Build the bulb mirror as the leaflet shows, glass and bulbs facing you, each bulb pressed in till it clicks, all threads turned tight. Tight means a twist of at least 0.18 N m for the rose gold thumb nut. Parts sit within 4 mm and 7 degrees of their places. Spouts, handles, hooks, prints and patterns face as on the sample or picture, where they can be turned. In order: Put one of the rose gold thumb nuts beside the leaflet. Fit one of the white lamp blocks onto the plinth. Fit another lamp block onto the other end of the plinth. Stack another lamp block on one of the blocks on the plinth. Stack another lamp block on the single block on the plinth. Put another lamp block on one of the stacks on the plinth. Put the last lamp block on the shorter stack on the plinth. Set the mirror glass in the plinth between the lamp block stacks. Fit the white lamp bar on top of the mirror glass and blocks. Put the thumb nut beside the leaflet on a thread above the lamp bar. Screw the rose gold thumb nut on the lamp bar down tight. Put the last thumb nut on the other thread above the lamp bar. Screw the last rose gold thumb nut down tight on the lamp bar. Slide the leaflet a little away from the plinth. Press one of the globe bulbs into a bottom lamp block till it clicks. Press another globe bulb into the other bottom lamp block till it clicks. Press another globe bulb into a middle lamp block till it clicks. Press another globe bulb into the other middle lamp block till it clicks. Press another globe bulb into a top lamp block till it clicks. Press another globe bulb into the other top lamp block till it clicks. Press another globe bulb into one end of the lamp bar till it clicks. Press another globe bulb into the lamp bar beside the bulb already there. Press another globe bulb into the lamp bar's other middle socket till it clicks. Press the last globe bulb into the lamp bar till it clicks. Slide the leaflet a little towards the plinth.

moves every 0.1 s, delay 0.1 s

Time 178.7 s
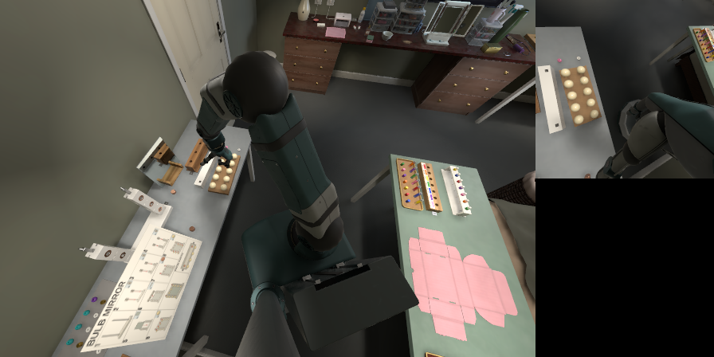C562 R442668356443580481576560525072t515487623i515605624m506543574e493545311 E482562

B500500423
B500500427
B500500430
B500500435
R499500499 B500500440
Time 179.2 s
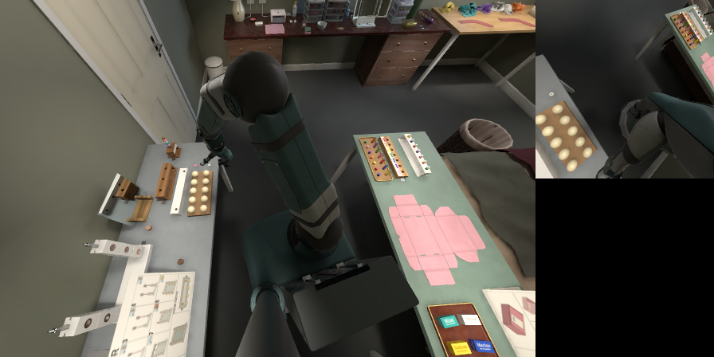C562 R442668356443580481576560525072t515487623i515605624m506543574e493545312 E482562

B500500446
B500500451
B500500456
B500500462
B500500469
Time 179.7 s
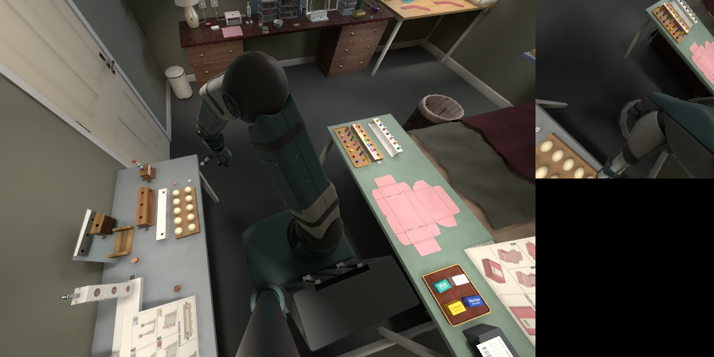C562 R441668356443580481576560525072t515487623i515605624m506543574e493545312 E482562

B500500476
B500500483
R499500499 B500500489
B500500496
B503500504
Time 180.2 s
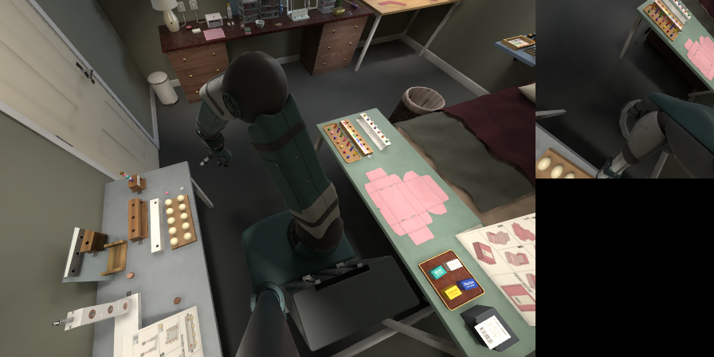C562 R441668356443580481576560525072t515487623i515605624m506543574e494545312 E482562

B507500512
B512500519
B517500526
R500500500 B522501533
B526501540
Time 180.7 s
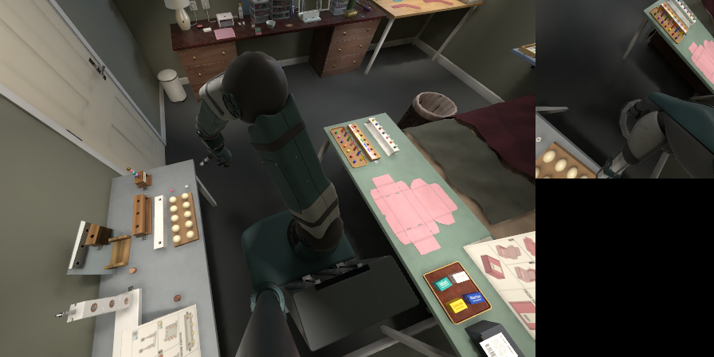C562 R441668356443580481576560525072t515487623i515605624m506543574e495545312 E482562

R499500500 B529501545
R499500500 B533502551
B538502557
B542502561
B544503566
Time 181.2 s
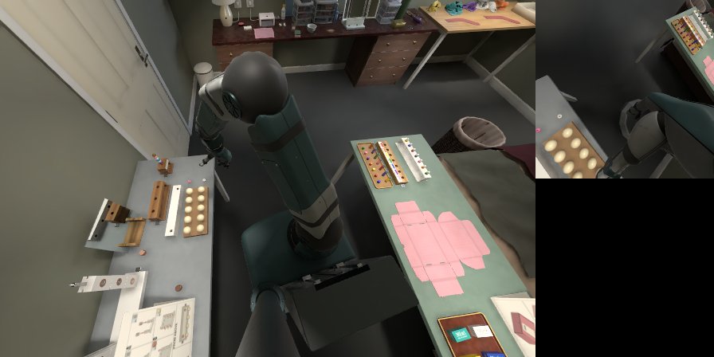C562 R441668356443580481576560525072t515487623i515605624m506543574e495545311 E482562

B547503572
B549503574
R499500499 B551504578
B553504582
B555504581
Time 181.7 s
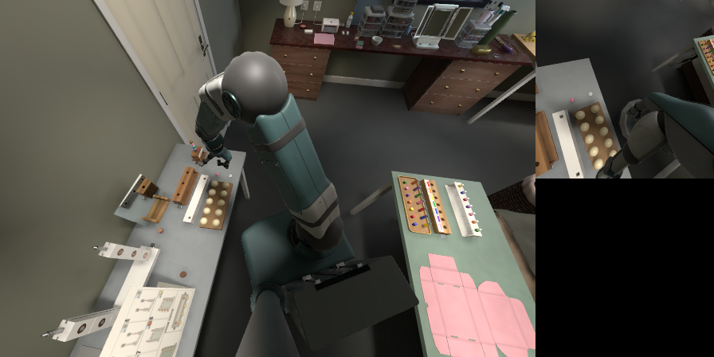C562 R441668355443580481576560525072t515487623i515605624m506543574e496545311 E482562

B556505583
B556505584
B555505583
B555505582
B554505581
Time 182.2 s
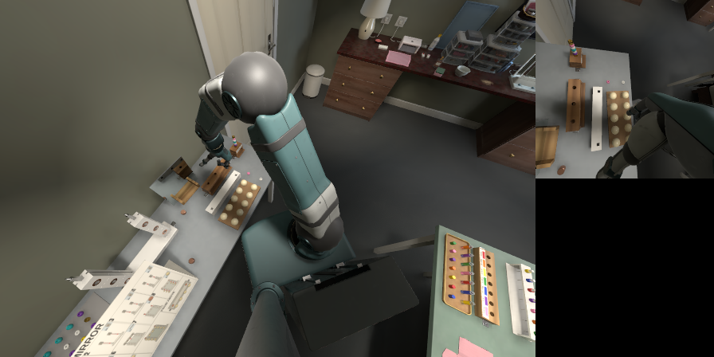C562 R441668355443580481576560525072t515487623i515605624m506543574e496545311 E482562

B554504579
B552504577
B550504575
B547504572
B544504566
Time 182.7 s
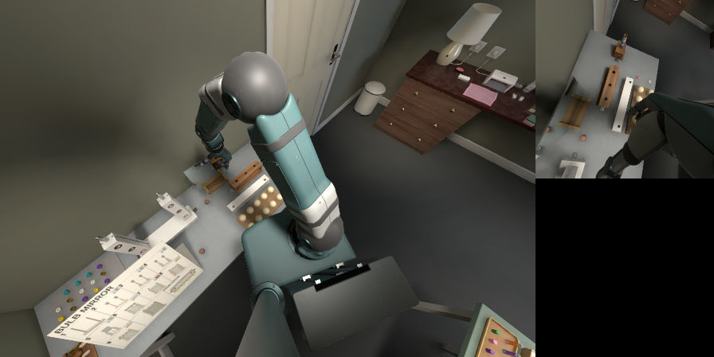C562 R441668355443580481576560525072t515487623i515605624m506543574e496545311 E482562

B542503561
B538503555
R501500501 B534503551
B530502545
B527502536
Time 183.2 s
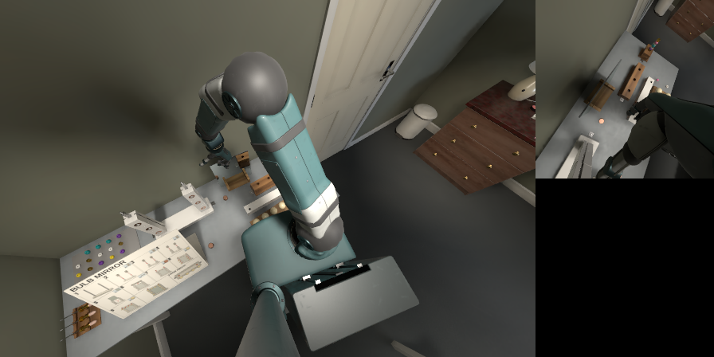C562 R441668356443580481576560525072t515487623i515605624m506543574e495545311 E482562

B522502530
B517501523
B512501516
R502499500 B508501511
B504501506
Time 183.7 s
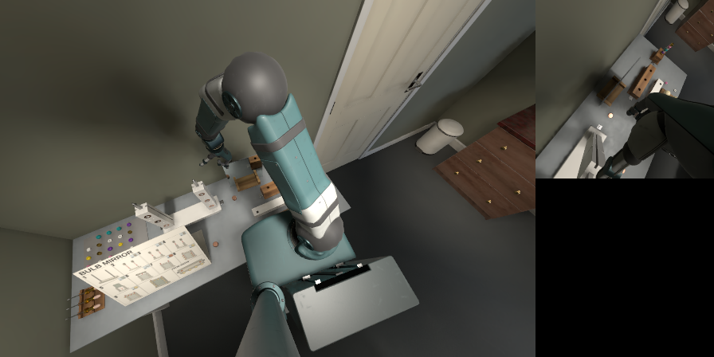C562 R441668356443580481576560525072t515487623i515605624m506543574e494545312 E482562

hold
R500500499
hold
hold
hold
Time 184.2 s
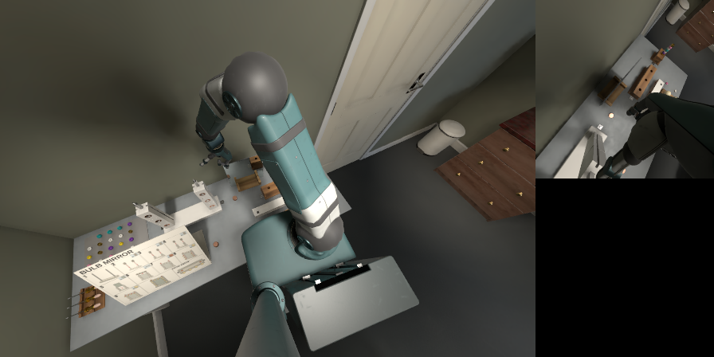C562 R441668356443580481576560525072t515487623i515605624m506543574e494545313 E482562

hold
hold
B500500500 E501500
E517500
E545500
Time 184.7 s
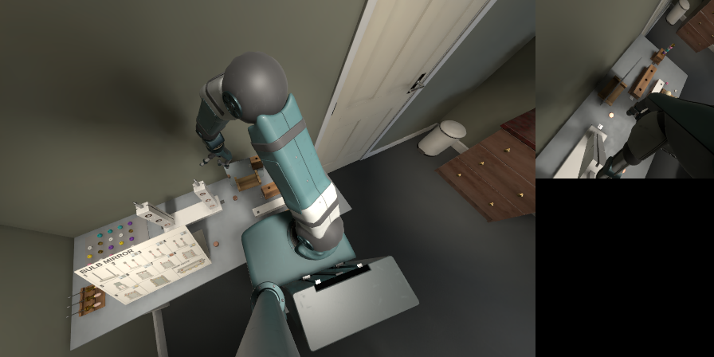C562 R441668356443580481576560525072t515487623i515605624m506543574e494545313 E482562

E577500
E598500
E598500
E577500
hold
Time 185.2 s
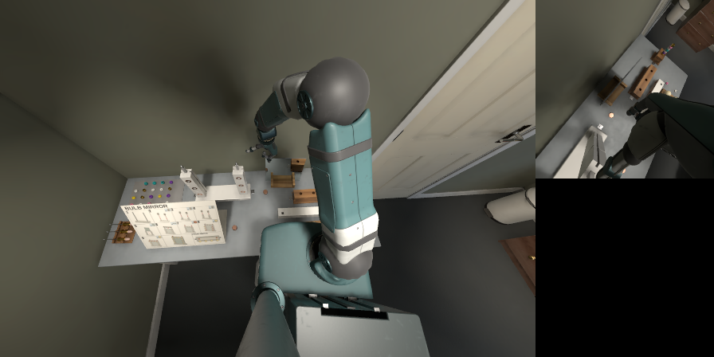C562 R495668369440580506580560492072t515487623i515605624m506543574e526545308 E506562

hold
hold
hold
hold
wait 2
R501500500500498500500t500505501i500496501
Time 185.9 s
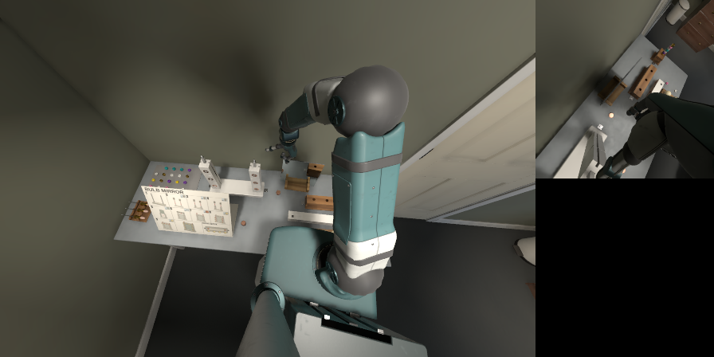C562 R510668369441580512578560483072t515487623i515605624m506543574e534545304 E512562

R501500500500496500500
R503501501500493500500t500504501i500492501
R504501501501490500500t500507501i500493501
R505501501501486500500i500494500
R505501501501483500500i500495500
